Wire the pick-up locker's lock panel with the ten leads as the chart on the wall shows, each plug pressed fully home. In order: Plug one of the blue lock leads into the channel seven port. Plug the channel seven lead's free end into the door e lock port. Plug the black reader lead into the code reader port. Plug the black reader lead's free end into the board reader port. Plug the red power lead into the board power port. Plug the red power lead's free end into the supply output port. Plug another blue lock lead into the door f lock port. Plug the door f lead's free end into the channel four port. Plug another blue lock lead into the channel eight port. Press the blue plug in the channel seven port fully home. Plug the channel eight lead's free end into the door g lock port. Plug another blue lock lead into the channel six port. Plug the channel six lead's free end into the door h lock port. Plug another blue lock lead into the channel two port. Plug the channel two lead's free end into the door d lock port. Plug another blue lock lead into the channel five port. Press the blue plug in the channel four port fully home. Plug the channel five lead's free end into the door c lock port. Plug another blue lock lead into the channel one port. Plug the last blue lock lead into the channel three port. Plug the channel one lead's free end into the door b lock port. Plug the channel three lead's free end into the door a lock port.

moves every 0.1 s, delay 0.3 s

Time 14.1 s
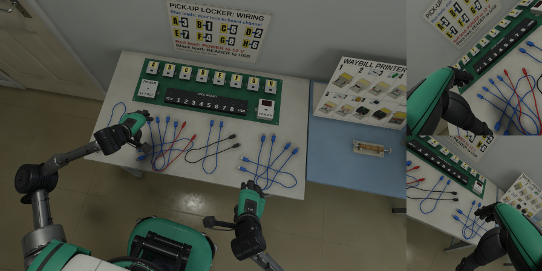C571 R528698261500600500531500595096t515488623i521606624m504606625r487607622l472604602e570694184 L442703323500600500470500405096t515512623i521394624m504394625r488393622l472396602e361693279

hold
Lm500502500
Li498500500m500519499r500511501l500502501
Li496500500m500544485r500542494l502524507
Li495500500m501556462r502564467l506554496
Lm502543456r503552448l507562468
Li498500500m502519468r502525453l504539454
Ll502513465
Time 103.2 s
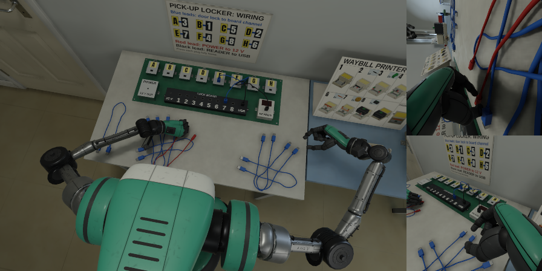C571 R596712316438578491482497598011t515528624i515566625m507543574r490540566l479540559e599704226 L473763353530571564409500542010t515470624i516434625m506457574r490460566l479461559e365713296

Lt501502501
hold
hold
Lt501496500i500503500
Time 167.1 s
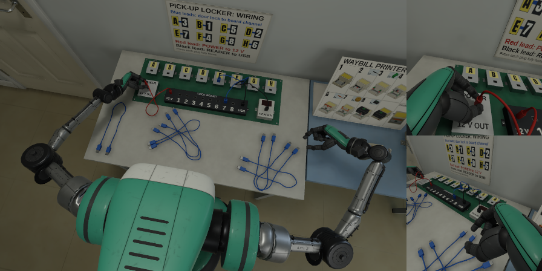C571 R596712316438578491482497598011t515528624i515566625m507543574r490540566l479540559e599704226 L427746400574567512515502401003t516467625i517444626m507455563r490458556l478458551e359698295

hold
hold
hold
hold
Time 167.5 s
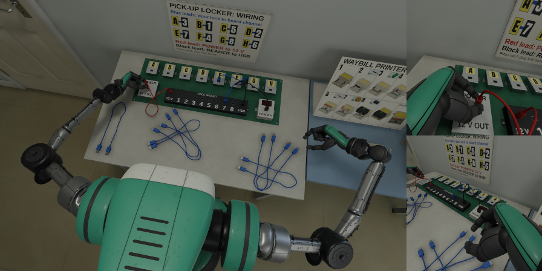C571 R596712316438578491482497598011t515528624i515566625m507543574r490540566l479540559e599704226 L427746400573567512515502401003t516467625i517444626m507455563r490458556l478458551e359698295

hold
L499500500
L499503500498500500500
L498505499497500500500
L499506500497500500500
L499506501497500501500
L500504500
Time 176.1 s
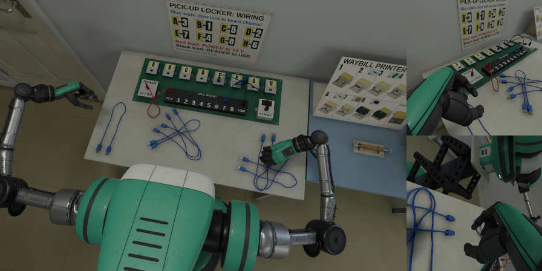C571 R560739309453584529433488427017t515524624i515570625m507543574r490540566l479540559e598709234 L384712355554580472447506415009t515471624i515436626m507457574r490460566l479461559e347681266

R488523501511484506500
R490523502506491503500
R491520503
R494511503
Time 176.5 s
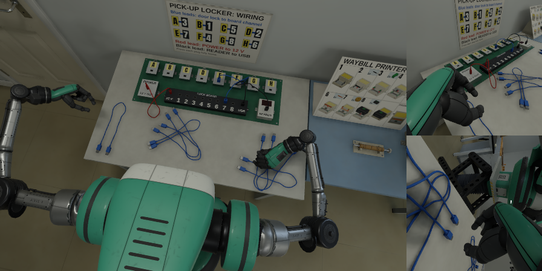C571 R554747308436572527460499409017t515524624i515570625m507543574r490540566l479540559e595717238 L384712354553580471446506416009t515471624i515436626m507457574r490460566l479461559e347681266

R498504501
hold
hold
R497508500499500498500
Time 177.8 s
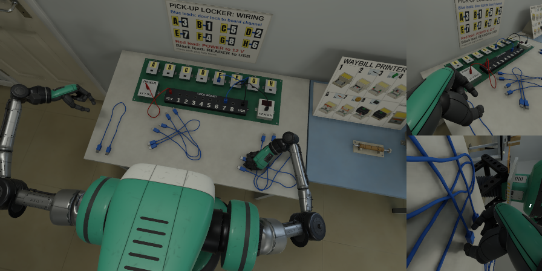C571 R548764309438575524463500407017t515524624i515570625m507543574r490540566l479540559e590725241 L384712354553580471446506416009t515471624i515436626m507457574r490460566l479461559e347682266

hold
Ri500495500
Rt501504500i501494500
Rt501504500i501494500
Rt501504500i501493500
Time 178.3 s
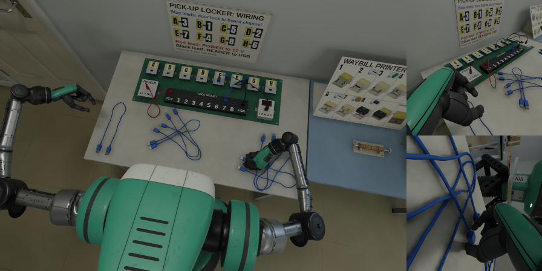C571 R548764309438575524463500407013t514528624i515568626m507543574r490540566l479540559e590725241 L383712354553580471446506416009t515471624i515436626m507457574r490460566l479461559e347681266

Rt500504500i501492499
Rt500504500i501491499
Rt500504500i501490499
Rt500504500
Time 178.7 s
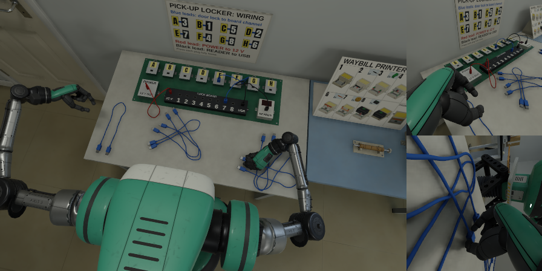C571 R547764309438575524463500407008t515532624i515566626m507543574r490540566l479540559e590725241 L383712354553580471446506416009t515471624i515436626m507457574r490460566l479461559e347681266

Rt500504500i501490499
Rt501508497i502486495m499500499r500500499l500500499 L500500501
Rt502517493i504477491m500500497r500500497l500500497
Rt503524489i506470486
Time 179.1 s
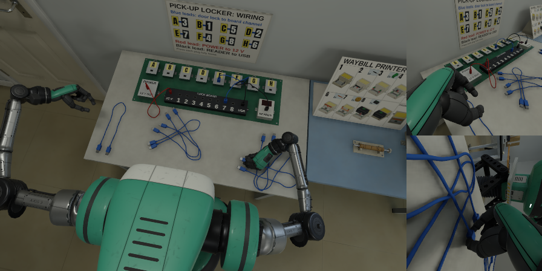C571 R547764309438575524463499407003t515535625i515563627m507543574r490540566l479540559e590725241 L383712354553580471446506416009t515471624i515436626m507457574r490460566l479461559e347681266

Rm500500497r500500497
Rm500500497r500500497l501500498
Rm500500497l501501498
Rm500500497r500500497l501501498
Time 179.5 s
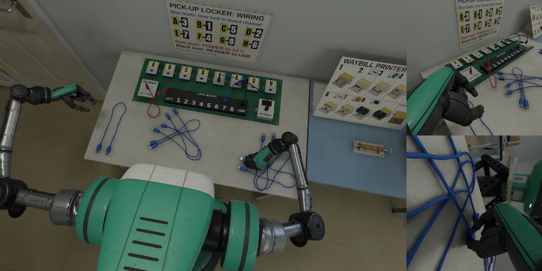C571 R547764309438575524463499407001t515536624i515561626m507544572r490540563l479540557e590725241 L383712354553580471446506416009t515471624i515436626m507457574r490460566l479461559e347682266

Rm500500497r500500497l500500498
R499496502
R495485503m500500497r500501497l500500498e504493502
R486473507t502520492i504475490m500500497l500501498e507487507
R474466510t502513496i503483494e503491515
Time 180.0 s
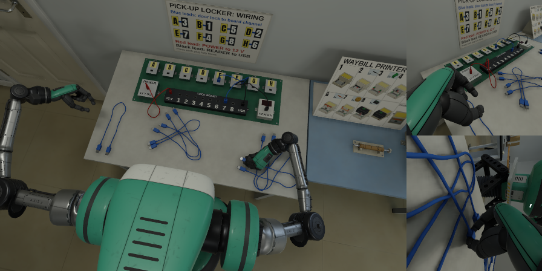C571 R547764309438575524463499407001t515536623i515561626m507544568r491540560l479540554e590725241 L383712354553580471446506416009t515471624i515436626m507457574r490460566l479461559e347682266

R465465513498503500500t501510497i501486495m500501498r499501499l500501499
R459467515495509501500t503510497m500501498l500501499
R461472516491516502500t504514495i501484494r499502499
R466477516488522504500t504518494i503482494
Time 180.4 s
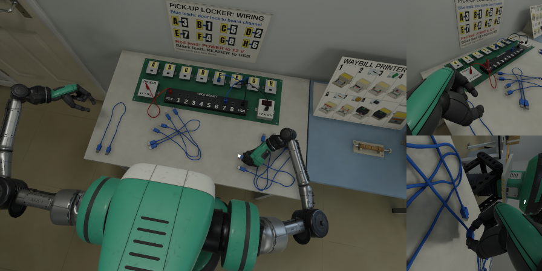C571 R540753312439575524463500407002t514535624i519560626m507544564r491541557l479541552e591722247 L383712354553580471446506416009t515471624i515436626m507457574r490460566l479461559e347681266

R472480517487526505500t503521492i503480492
R478483519486528505500t503523491i503478491
R482485521486529506500t504525490i504475489e496507498
R485488523487530507500t504526490i505474489
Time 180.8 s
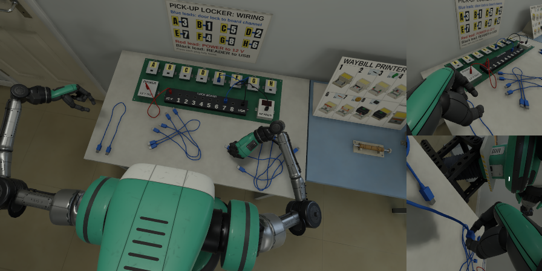C571 R526743318443577527445489417003t515534624i516559626m507545563r490542556l478542551e588725252 L383712354553580471446506416009t515471624i515436626m507457574r490460566l479461559e347681266

R488490524488531507500
R491491525488531507500
R493492525488531508500
R494493525489532508500
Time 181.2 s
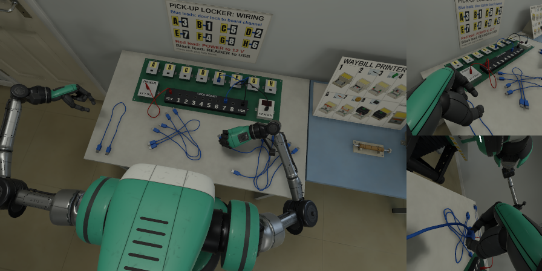C571 R517736328451580534417468454002t516535624i516559626m507545562r490543556l478542551e587727252 L383712354553580471446506416009t515471624i515436626m507457574r490460566l479461559e347681266

R496494525490532508500
R497495524491532509500
R498496524491533509500
R499497524492533510500
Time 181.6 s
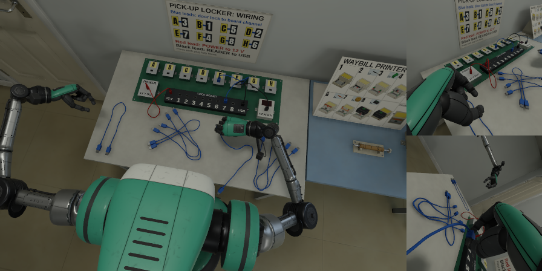C571 R514733339459582540410455499002t516535624i515560626m507545562r490543556l478542551e587727250 L383712354553580471446506416009t515471624i515436626m507457574r490460566l479461559e347681266

R500497524493533510500
R500498524494533511500e486518504
R500497524495533511500e472533508
R500498524495533511500e459542511
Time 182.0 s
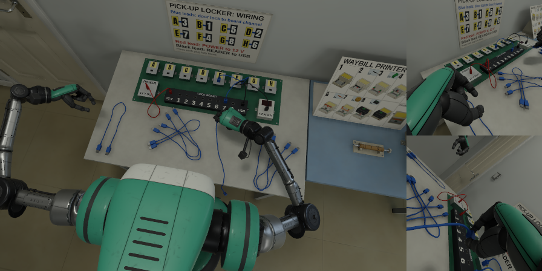C571 R513731349468583546427447543002t516535624i515560626m507545562r490543556l478542551e588727249 L383712354553580471446506416009t515471624i515436626m507457574r490460566l479461559e347681266

R502498524496534512500e449542513
R502498524496534512500
R502499523497533512500
R502500524498533512500
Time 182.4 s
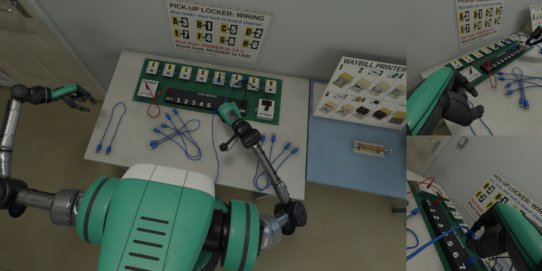C571 R512730359476582552463443573002t516535624i515560626m507545562r490543556l478542551e573741253 L383712354553580471446506416009t515471624i515436626m507457574r490460566l479461559e347681266

R502501524498533513500e446515521
R502500524498533513500e463502526
R503500524500533513500e479492531
R503500525501533513500e486486535
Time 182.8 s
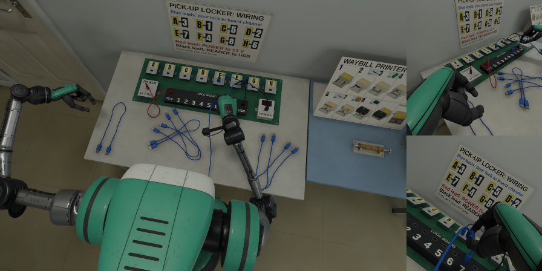C571 R513729369485581557510444582002t516535624i515560626m507545562r490543556l478542551e550751261 L383712354553580471446506416009t515471624i515436626m507457574r490460566l479461559e347682266

R504501525501532514500e489482538
R505499526502531514500e489477539
R506500526503531514500e490473538
R507500526504530515500e487471537
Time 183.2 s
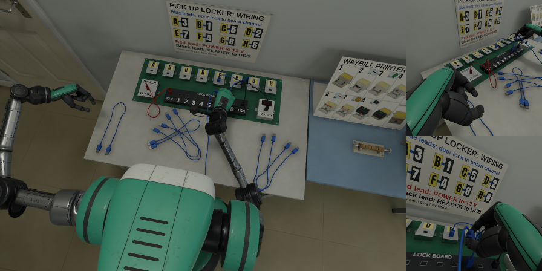C571 R514728379496579561555451567002t516535624i515560626m507545562r490543556l478542551e543746275 L383712354553580471446506416009t515471624i515436626m507457574r490460566l479461559e347681266

R509501526505529515500e478474532
R511503526506529516500t502525489i505472487e472475527
R514507524506528516500e478472525
R520510521506527515500e489468524
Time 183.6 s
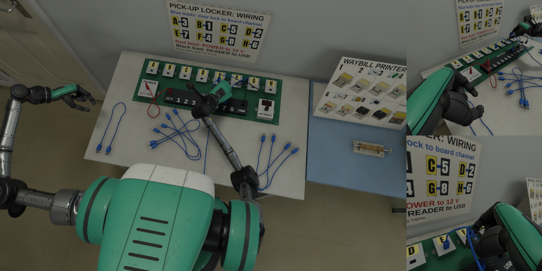C571 R517728391506576564587464535002t516535624i515560626m507545562r490543556l478542551e537735289 L383712354553580471446506416009t515471624i515436626m507457574r490460566l479461559e347681266

R526514518507525514500e498470520
R530517514507523513500e502475515
R530523510505516510500e506483509
R527529508503508506500e510492503
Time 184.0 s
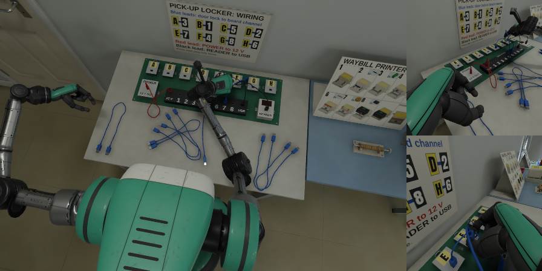C571 R524732401515573567599484495002t514535624i517560626m507545562r490543556l478542551e531723299 L383712354553580471446506416009t515471624i515436626m507457574r490460566l479461559e347681266

R520530506e508499499
R511528502e503505499
R505519501
R502510500t503518494i502478492
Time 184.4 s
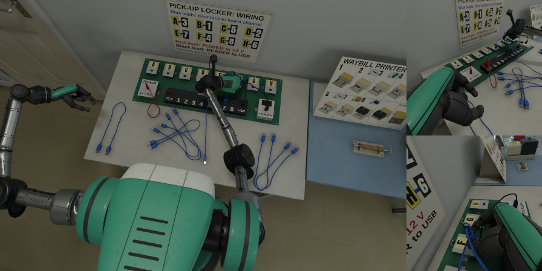C571 R536742406520570568597497475002t513535624i517560626m507545562r490543556l478542551e533719301 L383712354553580471446506416009t515471624i515436626m507457574r490460566l479461559e347681266

Rt503511497i501485495
hold
hold
R499501501500502502500t502513496
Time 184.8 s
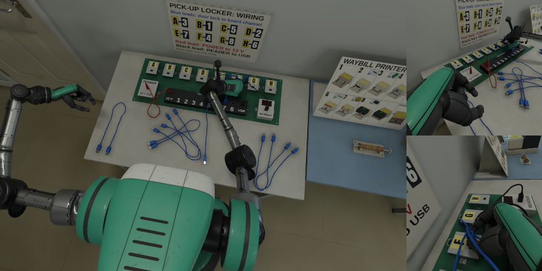C571 R538749406519571568597497476002t513535624i515560626m507545562r490543556l478542551e533720300 L383712354553579471446506416009t515471624i515436626m507457574r490460566l479461559e347681266

R499503501501503505500
R499503501502504506500
R501504500502503506500
R501502500502502504500
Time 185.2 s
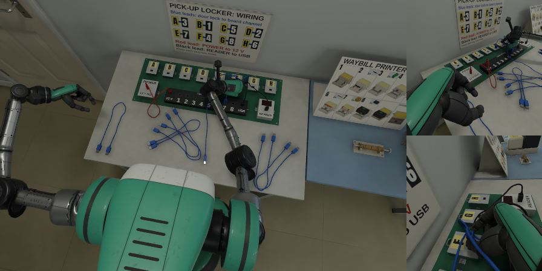C571 R538749406519571568597499474003t514534624i516559626m507545562r490543556l478542551e532720301 L383712354553580471446506416009t515471624i515436626m507457574r490460566l479461559e347681266

hold
hold
hold
R501500500498499502500
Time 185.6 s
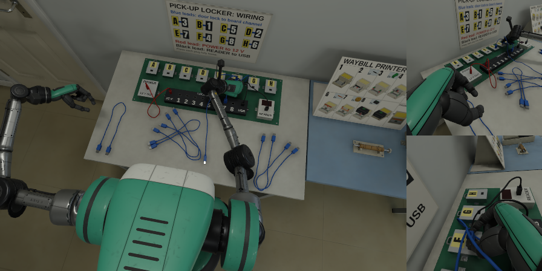C571 R538751406517570569595506471003t514534624i516559626m507545562r490543556l478542551e532720301 L383712354553580471446506416009t515471624i515436626m507457574r490460566l479461559e347681266

R502501500498498503500
R502503500498498502500
R501505499499499501500
R500505499
R500505500
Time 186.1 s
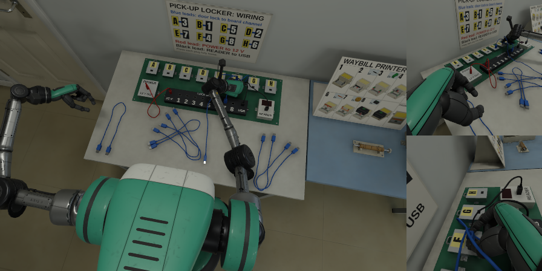C571 R538751406515572568596508472003t514534624i516559626m507545562r490543556l478542551e533720301 L383712354553579471446506416009t515471624i515436626m507457574r490460566l479461559e347681266

R500504500t502515495i502484494
Rt503517495i503481493
Rt502520494i503479492
Rt503522492i504477490
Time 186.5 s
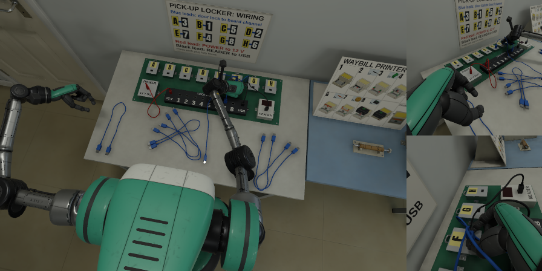C571 R539752406513572568596508472003t514534624i516559626m507545562r490543556l478542551e533720300 L383712354553580471446506416009t515471624i515436626m507457574r490460566l479461559e347681266

Rt504528488i505471486
R499504500500499500500t505534484i507466482
R498505500501498499500i507465482
R498507500
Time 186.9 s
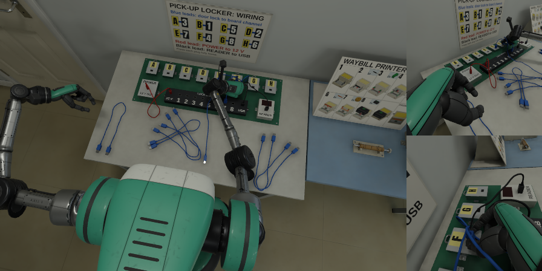C571 R539752406514572568596508472003t514534625i516559626m507545562r490543556l478542551e533720300 L383712354553580471446506416009t515471624i515436626m507457574r490460566l479461559e347681266

R498509501
R497510501
R497511501
R496512501
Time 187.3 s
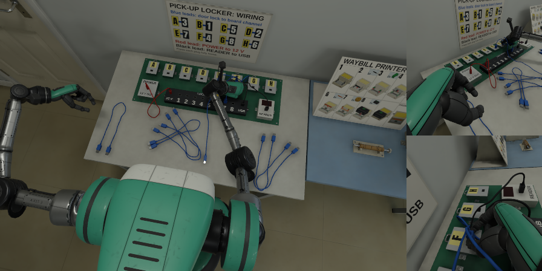C571 R538753406513571569596507474002t514535624i516559626m507545562r490543556l478542551e533722300 L383712354553580471446506416009t515471624i515436626m507457574r490460566l479461559e347681266

R496513501e498498502
R496514502e500497502
R497515502e500498502
hold
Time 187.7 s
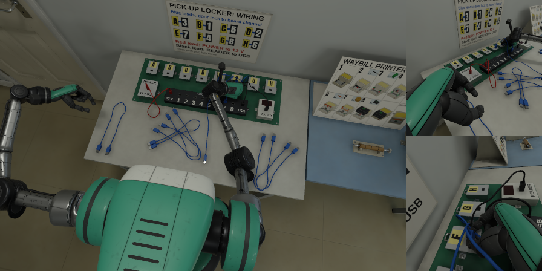C571 R538754406514571570596507474001t515536624i516560626m507545562r490543556l478542551e533721300 L383712353553580471446506416009t515471624i515436626m507457574r490460566l479461559e347681266

hold
hold
R499506501
R501502501
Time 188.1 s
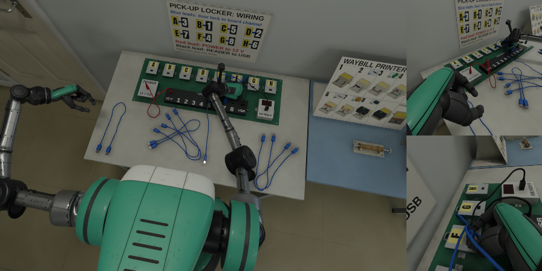C571 R538755406514571569596507474001t515536624i517560626m507545562r490543556l478542551e533720301 L383712353553580471446506416009t515471624i515436626m507457574r490460566l479461559e347681266

R501499501
R500498501
R499498501
hold
